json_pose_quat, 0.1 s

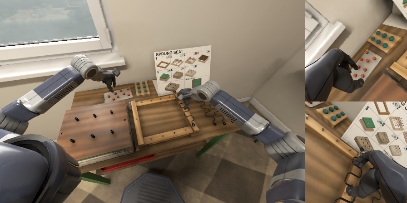R 564 -79 87, 0 0 -100, 90 44 0, 59, tips 15 10 125, 24 84 125, 7 84 125, -10 41 59, -21 41 53. L 529 330 171, 0 0 -100, -99 -14 0, 14, tips 15 -26 124, 15 -67 125, 6 -44 75, -10 -40 66, -21 -39 59. Base. Head 11 50. Camera 110 16 612, 63 13 -77, 19 -98 0
{"right": {"position": [0.564, -0.079, 0.087], "rotation": [0.001, 0.527, 0.850, -0.001], "gripper": 0.059, "thumb": [0.015, 0.010, 0.125], "index": [0.024, 0.084, 0.125], "middle": [0.007, 0.084, 0.125], "ring": [-0.010, 0.041, 0.059], "little": [-0.021, 0.041, 0.053]}, "left": {"position": [0.529, 0.330, 0.171], "rotation": [0.001, 0.755, -0.656, 0.001], "gripper": 0.014, "thumb": [0.015, -0.026, 0.124], "index": [0.015, -0.067, 0.125], "middle": [0.006, -0.044, 0.075], "ring": [-0.010, -0.040, 0.066], "little": [-0.021, -0.039, 0.059]}, "base": [0.000, 0.000, 0.000], "head": [0.196, 0.870]}

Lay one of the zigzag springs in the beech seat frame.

{"right": {"position": [0.540, -0.031, 0.087], "rotation": [0.000, 0.526, 0.850, -0.001], "gripper": 0.044, "thumb": [0.015, 0.016, 0.124], "index": [0.024, 0.081, 0.125], "middle": [0.006, 0.080, 0.125], "ring": [-0.010, 0.041, 0.058], "little": [-0.021, 0.041, 0.052]}, "left": {"gripper": 0.015, "thumb": [0.015, -0.026, 0.125], "ring": [-0.010, -0.040, 0.067]}}
